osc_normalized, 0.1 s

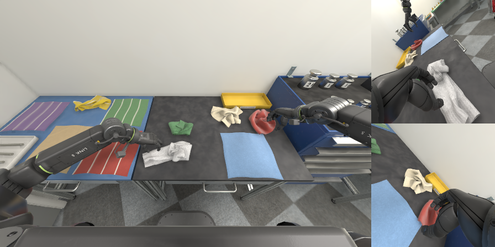R 496 -409 953, 0 0 -100, 98 18 0, 44, tips 13 11 104, 18 67 105, 3 68 105, -11 68 102, -23 70 92. L 404 150 880, 0 -1 -100, -29 96 -1, 31, tips 13 -17 105, 20 -62 106, 5 -61 106, -8 -34 55, -18 -33 50. Base. Head 0 50. Camera 130 -1 1396, 64 0 -77, 0 -100 0

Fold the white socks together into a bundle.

[0.000, 0.000, 0.000, 0.000, 0.000, 0.000, -0.11, 0.000, 0.000, 0.000, 0.000, 0.000, 0.000, 0.000, 0.000, 0.000, 0.000, 0.000, 0.000, 0.000, 0.000, 0.000, -0.007, 0.033, -0.062, -0.002, 0.000, 0.009, 0.22, 0.000, 0.000, 0.000, 0.000, 0.000, 0.000, 0.000, 0.000, 0.000, 0.000, 0.000, 0.000, 0.000, 0.000, 0.000, 0.000, 0.000, 0.000, 0.000, 0.000]
